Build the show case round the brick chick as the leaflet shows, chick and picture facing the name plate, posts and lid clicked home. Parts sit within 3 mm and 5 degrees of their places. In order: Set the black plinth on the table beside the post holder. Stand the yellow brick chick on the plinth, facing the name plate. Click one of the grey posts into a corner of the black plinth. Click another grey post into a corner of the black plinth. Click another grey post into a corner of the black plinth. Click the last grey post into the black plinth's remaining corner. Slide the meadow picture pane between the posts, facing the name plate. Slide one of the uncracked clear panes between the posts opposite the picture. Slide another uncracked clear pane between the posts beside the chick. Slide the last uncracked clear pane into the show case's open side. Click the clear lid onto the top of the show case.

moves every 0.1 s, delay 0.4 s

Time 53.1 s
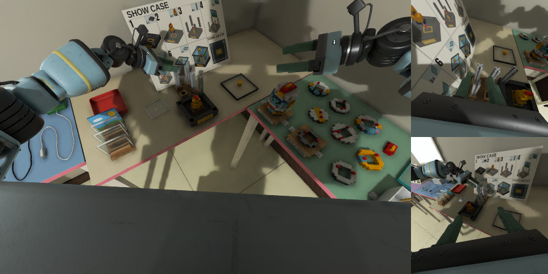C560 R552571356416541536539500592080e632546267 L471603390572554544552500415034e401563296 E503560

L501513500
L500507500
hold
hold
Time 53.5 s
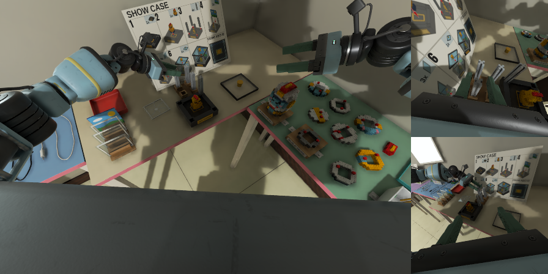C560 R552571356416541536539500592080e632546267 L473610391572554544552500415034e405568296 E503560

L500500500500500501466
hold
L500499500500500500500
hold
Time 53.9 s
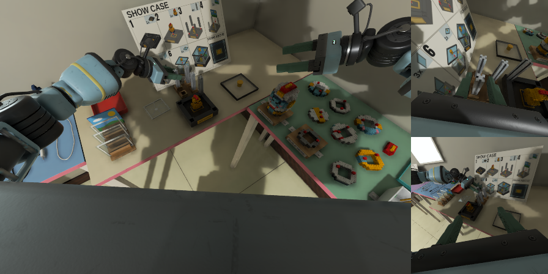C560 R552571356416541536539500592080e632546267 L474613391572554544552500415034e406569296 E503560

hold
hold
L500490500
L501479499
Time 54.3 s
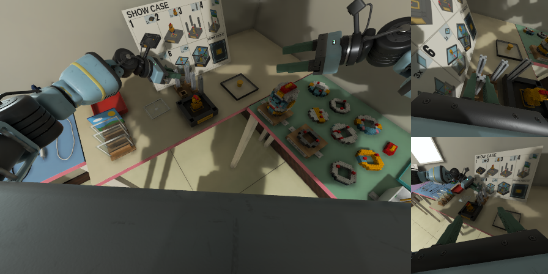C560 R552571356416541536539500592080e632546267 L474613391571555544552500415015e406568296 E503560

L505467496
L511460491e485474501
L515453487e484469500
L518453483e487468500
L523457479500500499500e490470500
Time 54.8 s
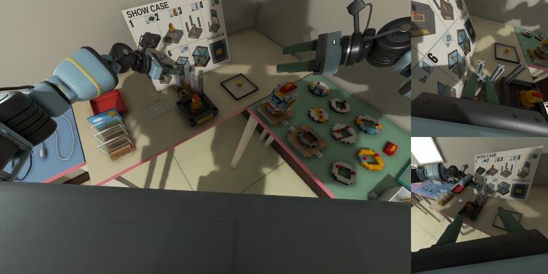C560 R552571356416541536539500592080e632546267 L475605390571555544552500415015e403564296 E503560

L529463474
L535475469
L538488466
L539503465
